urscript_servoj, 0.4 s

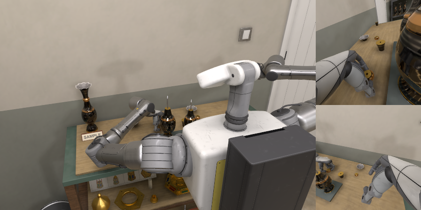R joints 68 108 -62 135 94 -37 61, 531 -324 1035, 1 50 -87, 100 0 1, 25, tips 15 22 122, 17 80 124, 7 47 80, -11 43 71. L joints 49 39 -43 101 73 -67 12, 647 64 798, -22 -19 -96, -64 77 0, 19, tips 16 -25 122, 18 -73 124, 7 -47 75, -11 -43 67. Torso joints 605. Base. Camera -466 381 1593, 85 -23 -48, -27 -96 -3
servoj([1.1875, 1.8920, -1.0741, 2.3585, 1.6424, -0.6426, 1.0715]) # right
rq_move(194) # right
set_thumb([0.015, 0.022, 0.122]) # right
set_index([0.017, 0.080, 0.124]) # right
set_middle([0.007, 0.047, 0.080]) # right
set_ring([-0.011, 0.043, 0.071]) # right
servoj([0.8554, 0.6732, -0.7432, 1.7579, 1.2772, -1.1681, 0.2071]) # left
rq_move(209) # left
set_thumb([0.016, -0.025, 0.122]) # left
set_index([0.018, -0.073, 0.124]) # left
set_middle([0.007, -0.047, 0.075]) # left
set_ring([-0.011, -0.043, 0.067]) # left
set_torso([0.605])
set_base([0.000, 0.000, 0.0000])

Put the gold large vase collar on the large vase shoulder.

rq_move(193) # right
set_middle([0.007, 0.047, 0.079]) # right
servoj([0.8999, 0.7022, -0.7115, 1.8106, 1.2936, -1.2178, 0.2939]) # left
rq_move(244) # left
set_thumb([0.015, -0.029, 0.122]) # left
set_index([0.018, -0.069, 0.122]) # left
set_middle([0.007, -0.047, 0.072]) # left
set_ring([-0.011, -0.044, 0.063]) # left
